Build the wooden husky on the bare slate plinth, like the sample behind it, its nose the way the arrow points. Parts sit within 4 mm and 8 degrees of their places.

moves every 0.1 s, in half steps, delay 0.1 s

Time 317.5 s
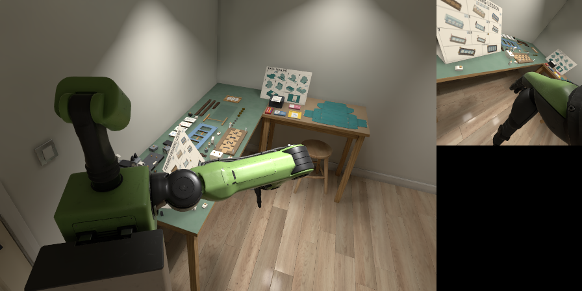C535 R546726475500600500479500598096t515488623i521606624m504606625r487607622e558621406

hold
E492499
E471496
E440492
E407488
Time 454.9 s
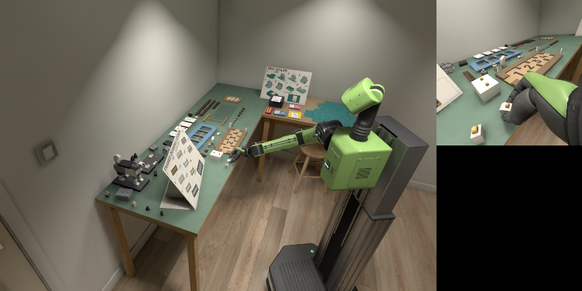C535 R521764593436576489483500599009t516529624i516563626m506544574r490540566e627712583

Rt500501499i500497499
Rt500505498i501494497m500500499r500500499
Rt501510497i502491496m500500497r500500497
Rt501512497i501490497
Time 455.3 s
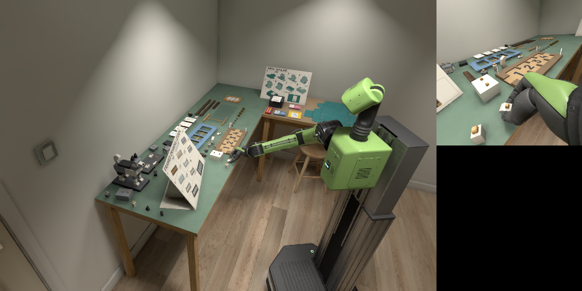C535 R521764593436576489483500599008t515530624i516560625m506544573r490541565e627712583

Rm500500497r500500497
R502498499i501491497m500500497r500500497
R502494499i502490497m500500497
R500486500501502502500m500500497r500500497
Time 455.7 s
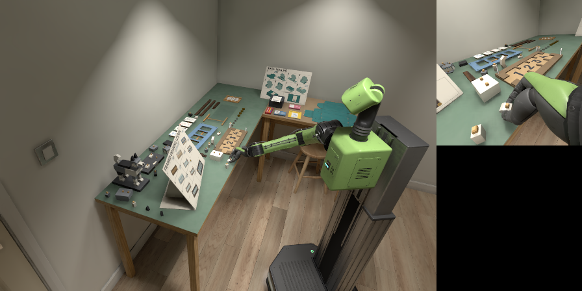C535 R521763593436576490484500599007t515530624i516561625m506544570r490541561e628712583

R500478500503502501500
R499464498504502502500m500500497r500501497
R501456497505502504500
R501470497502502503500
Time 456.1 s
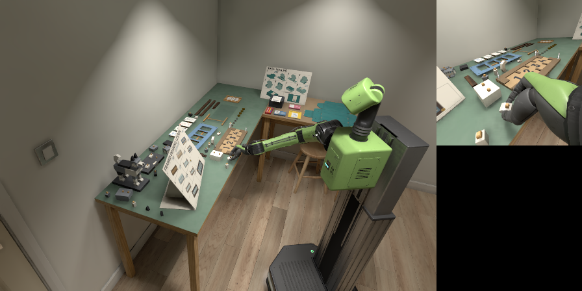C535 R521756593435575493485497599007t515530624i516561625m506544566r490541558e627707587

Ri501490497m500500497r500501498
R500498500
hold
hold
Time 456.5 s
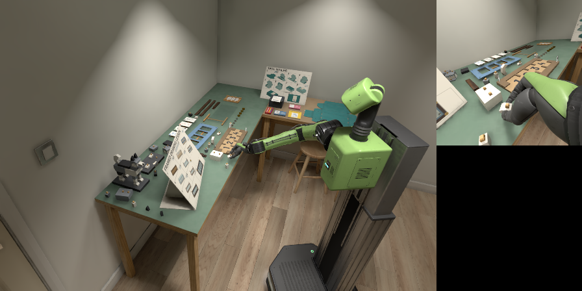C535 R521755593434575493486497599007t515530624i516561625m506544564r490542556e627706587

R500492500e499494498
R500480500e499480498
R500464500e500466500
R500452500e499454503
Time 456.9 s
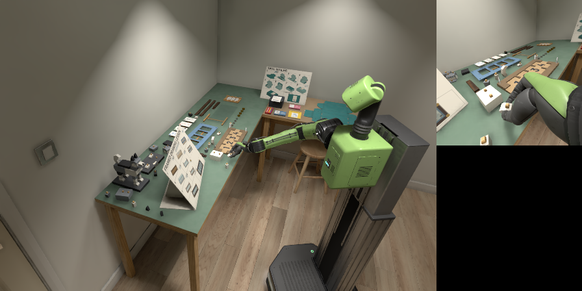C535 R521752593434575493486497599007t515530624i516561625m506544563r490542556e627704587

R500442500e499446506
R500444500e498448504
R500450500e499452503
R500454500e500454500
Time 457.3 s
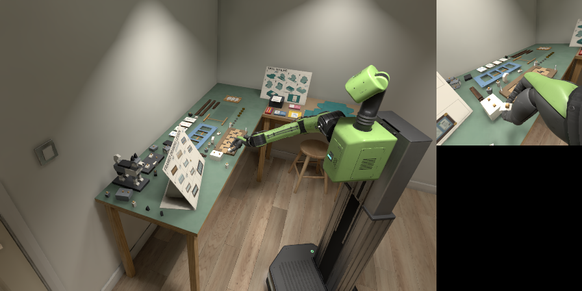C535 R521739593434575494486496599007t515530624i516561625m506544563r490542556e627691588

R500454500t502511497m500501499r500501500e500456500
R500454500e500456500
R500452500e498454501
R500456500e500456500
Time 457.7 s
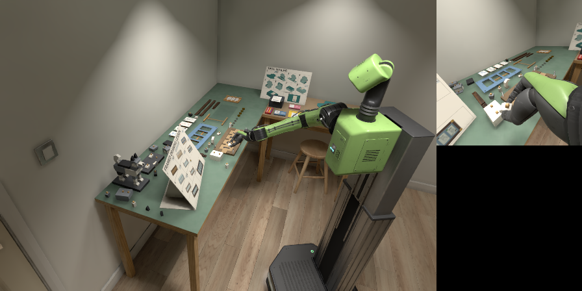C535 R521731593434575493486496599007t516531624i516561625m506545563r490543556e627684588

R500466500e501464494
R500482500
hold
hold
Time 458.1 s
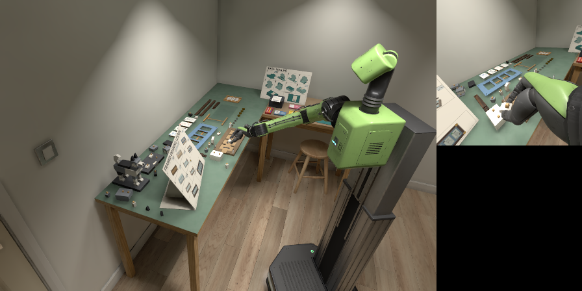C535 R521725593434575493486497599007t516531624i516561625m506545563r490543556e627676587

hold
hold
R504502499502492499500
R511504498503482498500
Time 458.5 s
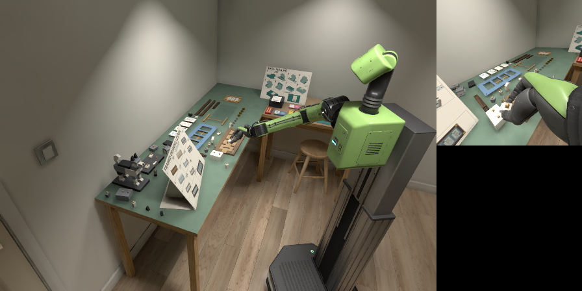C535 R521725593434575493485497599007t516531624i516561625m506545563r490543556e627676587

R517510496505472497500
R521512491504464495500
R524516482502462492500
R528518474499464491500
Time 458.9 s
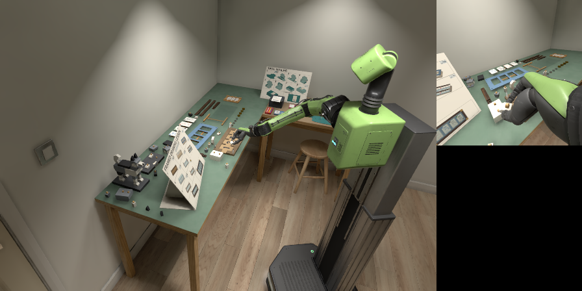C535 R526728590441578479461495592007t516531624i516561625m506545563r490543556e630664594

R530518469495464489500
R533520466494464487500
R536522464493466486500
R538522463492468484500
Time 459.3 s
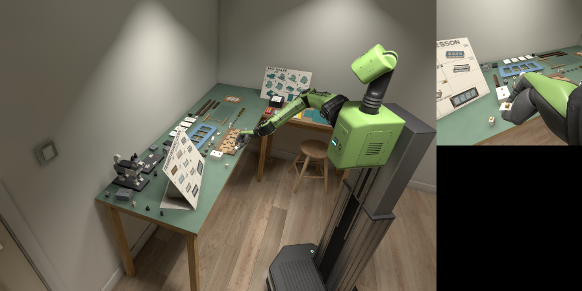C535 R532732584453581465441501581007t516531624i516561625m506545563r490543556e628654597

R530516469492474488500
R522510479495484492500
R512504490497492495500
hold
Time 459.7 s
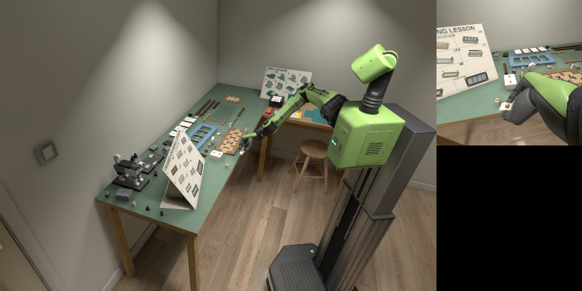C535 R538735578466582454429510570007t516531624i516561625m506545563r490543556e625647599

hold
hold
B501500497
B502500489
B505500476
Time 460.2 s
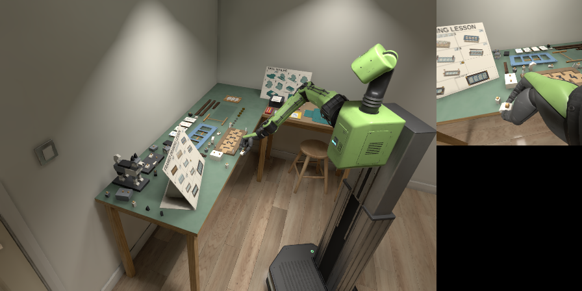C535 R538735578467582454429511570007t516531624i516561625m506545563r490543556e625646599

B508500463
R501500502 B511500453
B513499444
B515499436
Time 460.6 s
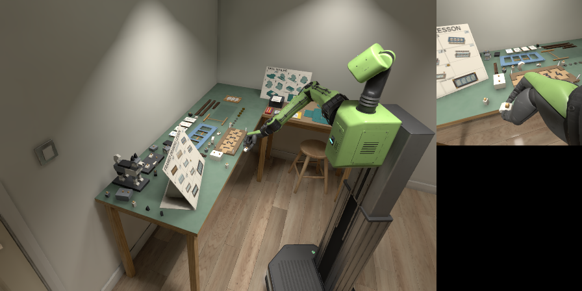C535 R546735588462582457436511577007t516531624i516561625m506545563r490543556e634646601

R501500501 B516499429
B517499425
B517499422
R500500500 B517499422
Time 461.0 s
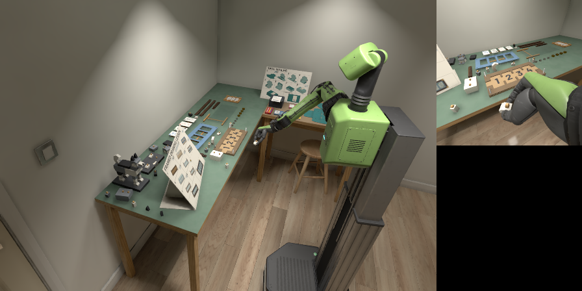C535 R565736608455582466454511588007t516531624i516561625m506545563r490543556e653646602

B517499423
B516499427
B515499433
B513499441
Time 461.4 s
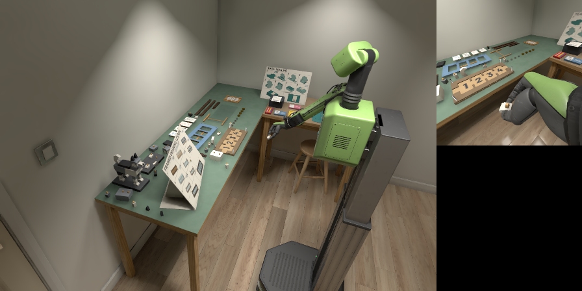C535 R590736624448582477474511596007t516531624i516561625m506545563r490543556e675646599

B511499451
R499498497 B509499461
B506500472
B503500485
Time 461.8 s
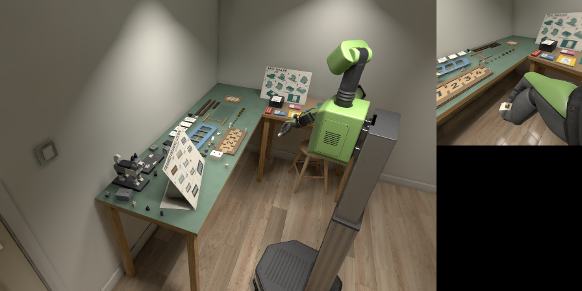C535 R608736632445582485489511599007t516531624i516561625m506545563r490543556e688646594

R498498499 B503500495
B508500500
B517500502
B527500504
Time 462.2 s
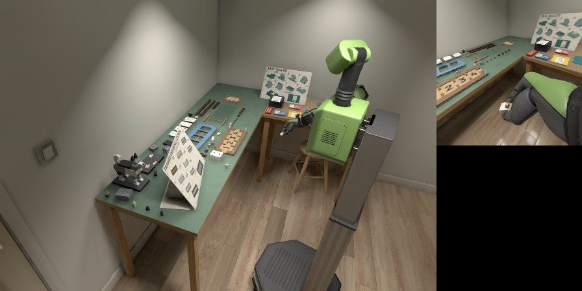C535 R610735634444582487492510599007t516531624i516561625m506545563r490543556e688646594

B536500506
B544500507
B551500508
R498500499 B558500508
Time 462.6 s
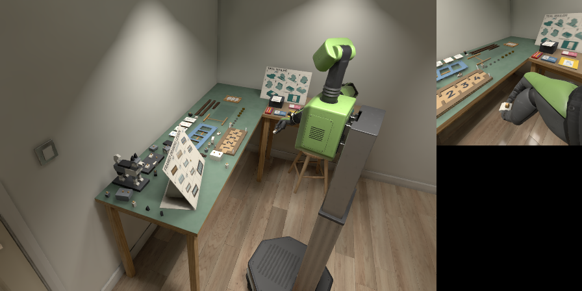C535 R597735641445582486491510599007t516531624i516561625m506545563r490543556e677646602

B563501508
B567501508
B569501508
B571501507
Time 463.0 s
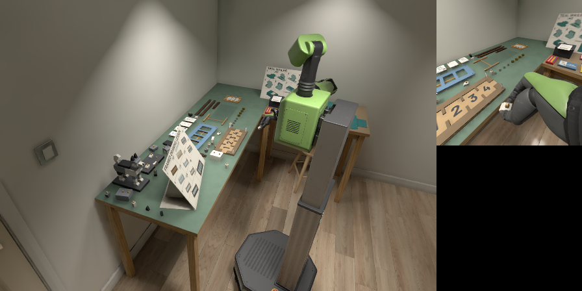C535 R571735655445582485489510599007t516531624i516561625m506545563r490543556e652646617

B572501507
B571500507
B568500506
B564501507
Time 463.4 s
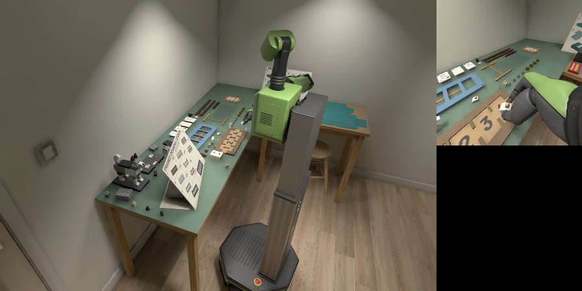C535 R542735670445582484487511599007t516531624i516561625m506545563r490543556e624646634

B560501508
B555500505
B548500503
B539500504
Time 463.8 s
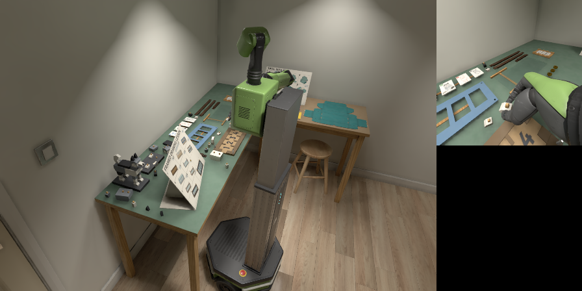C535 R517735682446582483485511598007t516531624i516561625m506545563r490543556e599646648

B531500504
B522500502
B513500502
hold
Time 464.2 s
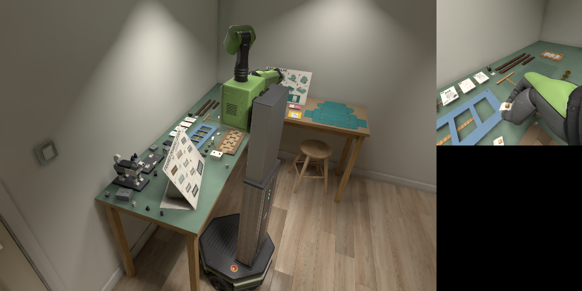C535 R503736689446582482484511598007t516531624i516561625m506545563r490543556e586646655

hold
hold
hold
hold
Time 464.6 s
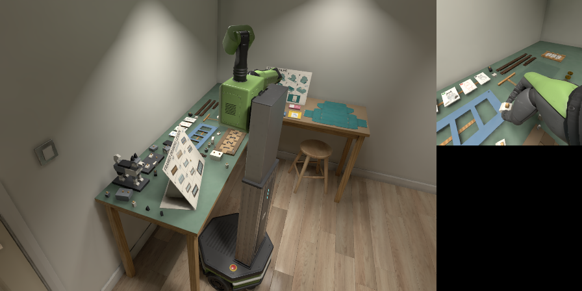C535 R502735689446582482484510598007t516531624i516561625m506545563r490543556e584646656

hold
hold
Rt500511497
hold
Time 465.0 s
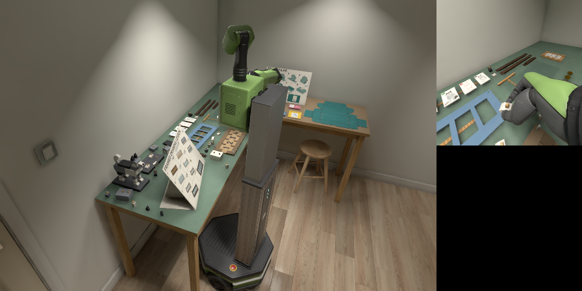C535 R502735689446582482484510598007t516531624i516561625m506545563r490543556e584646656

hold
hold
B500500504
B499500512
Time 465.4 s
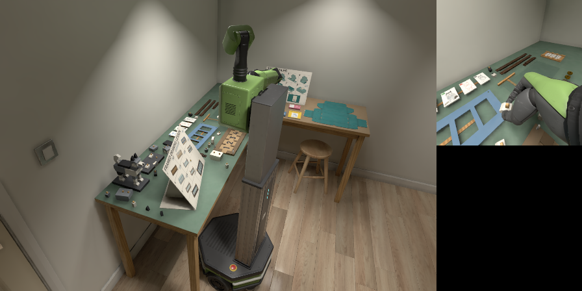C535 R502735689446582482484510598007t515531624i516561625m506545563r490543556e585646656

B498500522
B498500533
R498498499 B497500542
B497500550
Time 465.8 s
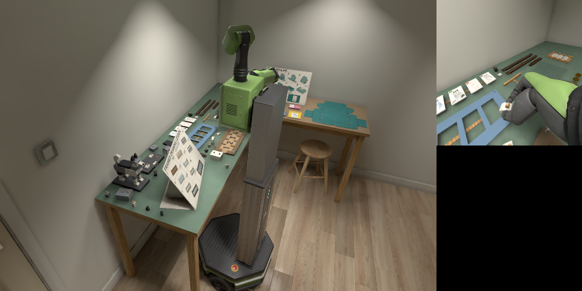C535 R494735687447582479478510597007t515531624i516561625m506545563r490543556e578646658

B496500558
R499500497 B496500565
B495500571
R498498499 B495500575
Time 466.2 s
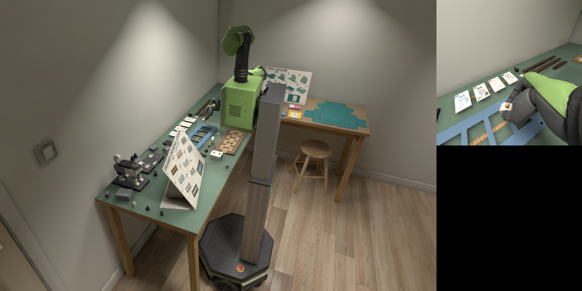C535 R472735677451582471462511592007t515531624i516561625m506545563r490543556e559646663

R498498499 B494500579
B494500582
B494500583
B495500583
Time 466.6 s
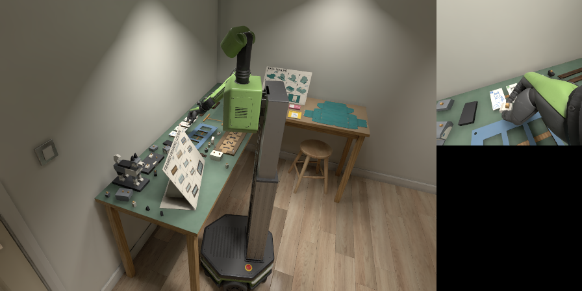C535 R444735658459582460442511581007t515531624i516561625m506545563r490543556e533645665

B495500581
B495500579
B495500575
B495500570
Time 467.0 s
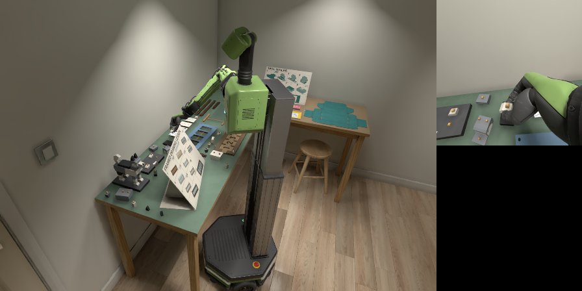C535 R420735632470582452425511565007t515531624i516561625m506545563r490543556e505645660

B495500564
B496500557
B497500549
B497500540
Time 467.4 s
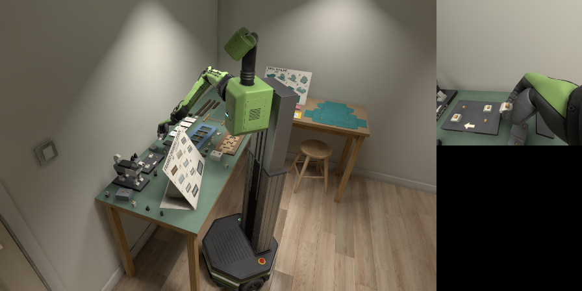C535 R406735608480582447414511549007t515531624i516561625m506545563r490543556e484645651

Rt502511497 B497500530
R501500502 B498500520
B499500510
R500502502
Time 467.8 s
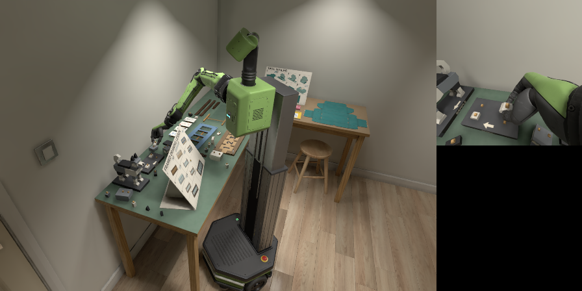C535 R401735595485582445409510541007t516531624i516561625m506545563r490543556e474645645

hold
hold
hold
R499494486497496505500
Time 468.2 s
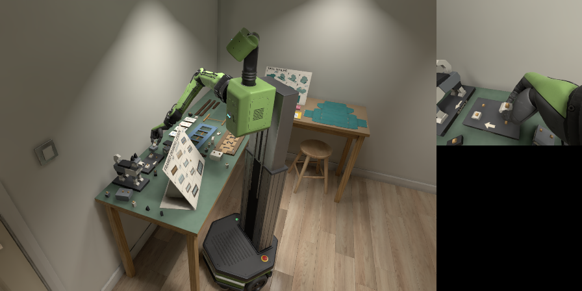C535 R401735595485582445409510540007t516531624i516561625m506545563r490543556e474646645

R497490476495492507500
R498492480
R498498492498498502500
hold
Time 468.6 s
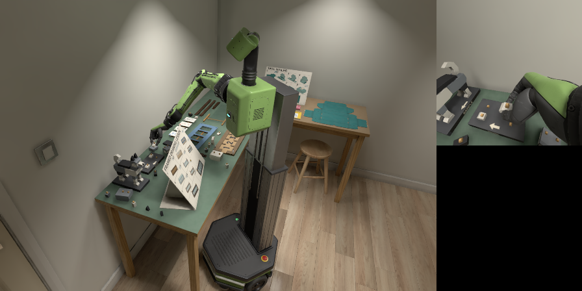C535 R401734591484581443407508537007t516531624i516561625m506545563r490543556e476648645

hold
hold
hold
R502498498
hold
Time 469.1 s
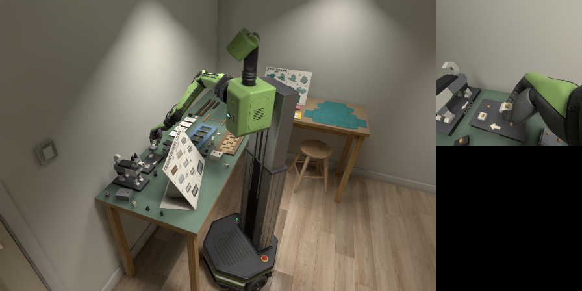C535 R400734591484580443407508537007t516531624i516561625m506545563r490543556e476649646

hold
hold
R500504500
R500516500e498514500
R500534500e500532500
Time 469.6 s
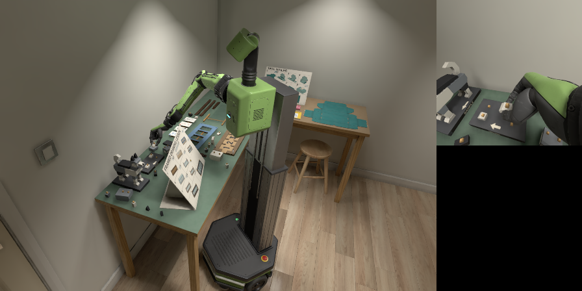C535 R401735591484580443407508537007t516531624i516561625m506545563r490543556e476650646

R500548500e504550501
R500554498e511560502
R498552498e508558500
R498546498e498544500
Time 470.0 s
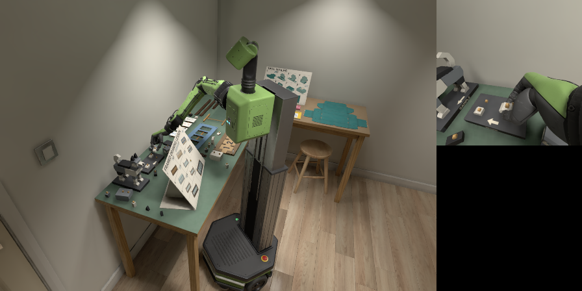C535 R401745591484580442407508537007t516531624i516561625m506545563r490543556e478659646

R498532498e485522499
Re487506499
R500502498
hold
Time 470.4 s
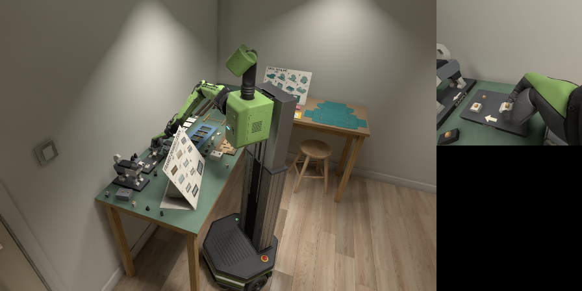C535 R400750591484580443407508537007t516531624i516561625m506545563r490543556e476665645

hold
hold
R501520504495496507500
R501536506493494514500
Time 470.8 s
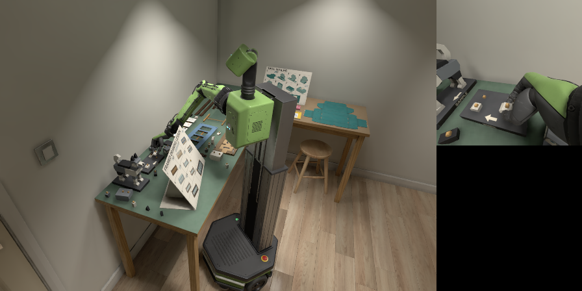C535 R400750591484580442407508536007t516531624i516561625m506545563r490543556e477665646

R503532503494498512500
R502518500
R502508498500500502500
R500504498
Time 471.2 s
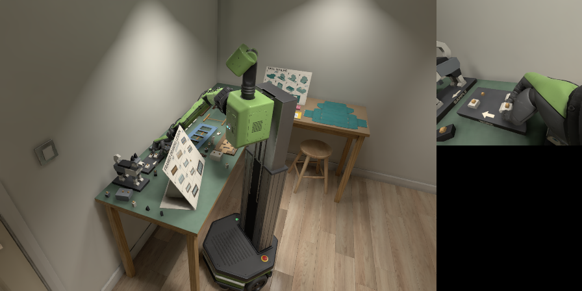C535 R401756592480577439406503535007t516531624i516561625m506545563r490543556e486678644

R500504498500502502500
R500506500
R500506500
R500506500
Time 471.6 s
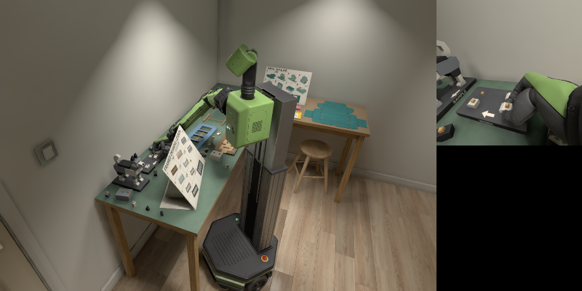C535 R401757592478577440407502535007t516531624i516561625m506545563r490543556e487681644

R500506500500500500500
hold
hold
hold
